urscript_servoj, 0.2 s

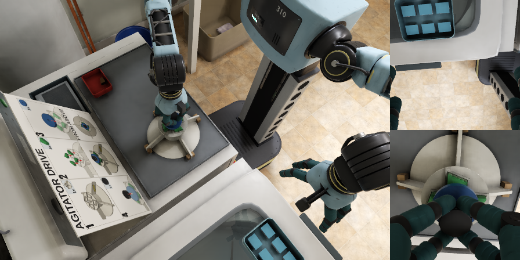R joints 92 1 -88 71 91 -92 -120, 477 65 146, 0 0 -100, -98 -18 0, 0, tips 20 -7 130, 19 9 131, -19 9 130, -19 -8 131. L joints 24 114 -8 107 -63 100 -78, 350 450 300, 0 0 -100, 0 -100 0, 112, tips 19 66 131, 19 -66 131, -19 -66 131, -19 66 131. Torso joints 753. Base. Camera 648 421 882, -25 -35 -90, -86 51 4
servoj([1.6019, 0.0216, -1.5432, 1.2433, 1.5906, -1.6035, -2.1030]) # right
rq_move(255) # right
set_thumb([0.020, -0.007, 0.130]) # right
set_index([0.019, 0.009, 0.131]) # right
set_middle([-0.019, 0.009, 0.130]) # right
set_ring([-0.019, -0.008, 0.131]) # right
servoj([0.4226, 1.9960, -0.1387, 1.8664, -1.1026, 1.7403, -1.3551]) # left
rq_move(0) # left
set_thumb([0.019, 0.066, 0.131]) # left
set_index([0.019, -0.066, 0.131]) # left
set_middle([-0.019, -0.066, 0.131]) # left
set_ring([-0.019, 0.066, 0.131]) # left
set_torso([0.753])
set_base([0.000, 0.000, 0.0000])

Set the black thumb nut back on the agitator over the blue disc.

servoj([1.5858, 0.0228, -1.5529, 1.2461, 1.5776, -1.5878, -2.1017]) # right
set_thumb([0.019, 0.003, 0.125]) # right
set_index([0.019, -0.008, 0.122]) # right
set_middle([-0.019, -0.008, 0.121]) # right
set_ring([-0.019, 0.010, 0.121]) # right
servoj([0.4241, 1.9961, -0.1402, 1.8666, -1.1027, 1.7403, -1.3555]) # left
set_base([0.000, 0.000, -0.0001])
